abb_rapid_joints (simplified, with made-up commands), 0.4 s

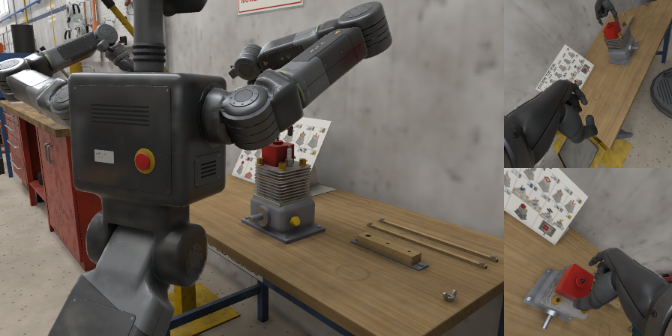R joints 130 32 -107 125 -97 92 -64, 412 -119 1036, -1 0 -100, 89 -46 0, 54, tips 15 0 125, 15 94 125, 7 44 74, -10 40 66, -21 39 59. L joints 138 76 -109 96 125 -83 -36, 412 362 1113, 0 0 -100, -50 87 1, 12, tips 17 -28 106, 17 -67 108, 6 -43 74, -10 -40 66, -21 -39 59. Torso joints 253. Base. Camera -688 -572 1233, 87 42 -24, 43 -90 -1
T_ROB_R: MoveAbsJ [130.1,31.7,-107.0,124.7,-96.6,92.0,-64.1], v10, fine, tool0;
T_ROB_R: g_MoveTo 54.4;
T_ROB_R: Set_thumb [14.8,-0.2,124.5];
T_ROB_R: Set_index [14.7,94.3,125.5];
T_ROB_R: Set_middle [6.7,44.0,74.2];
T_ROB_R: Set_ring [-10.2,40.2,66.0];
T_ROB_R: Set_little [-21.4,39.1,59.3];
T_ROB_L: MoveAbsJ [137.7,76.4,-108.8,96.0,125.2,-83.0,-36.5], v10, fine, tool0;
T_ROB_L: g_MoveTo 12.2;
T_ROB_L: Set_thumb [17.2,-27.7,106.1];
T_ROB_L: Set_index [17.2,-66.8,108.0];
T_ROB_L: Set_middle [6.3,-43.0,73.7];
T_ROB_L: Set_ring [-10.1,-40.1,66.0];
T_ROB_L: Set_little [-21.3,-39.3,59.2];
Set_torso [253.1];
Set_base [0.0,0.0,0.0];

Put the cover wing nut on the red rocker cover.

T_ROB_R: MoveAbsJ [136.3,35.2,-103.5,121.1,-89.8,95.1,-72.6], v200, fine, tool0;
T_ROB_R: g_MoveTo 46.8;
T_ROB_R: Set_thumb [14.8,6.8,124.5];
T_ROB_R: Set_index [14.7,86.8,125.5];
T_ROB_R: Set_middle [6.7,43.6,73.8];
T_ROB_R: Set_ring [-10.2,40.3,66.0];
T_ROB_R: Set_little [-21.3,38.7,59.8];
T_ROB_L: MoveAbsJ [137.6,76.4,-108.8,96.1,125.1,-82.9,-36.4], v10, fine, tool0;
T_ROB_L: g_MoveTo 12.3;
T_ROB_L: Set_thumb [17.1,-27.6,106.1];
T_ROB_L: Set_index [17.5,-66.1,107.9];
T_ROB_L: Set_middle [6.3,-43.4,73.4];
T_ROB_L: Set_ring [-10.2,-40.6,65.3];
T_ROB_L: Set_little [-21.3,-39.7,58.9];
Set_base [-0.1,0.0,0.0];
